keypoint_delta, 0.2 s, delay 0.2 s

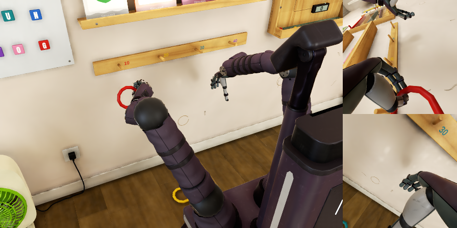R 243 844 1338, 0 100 0, -41 0 91, 114, tips 15 -24 137, 21 109 141, 4 109 141, -13 110 136, -28 111 118. L -173 761 1228, -47 27 84, -76 35 -54, 10, tips 14 -27 140, 22 -51 140, 4 -52 141, -12 -46 136, -27 -49 121. Camera 1442, -1 59 81, 100 1 0

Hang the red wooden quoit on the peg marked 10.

R500500500500500500500500500 L490422501517448523505457507t501480494i498511495m500508496r500500500
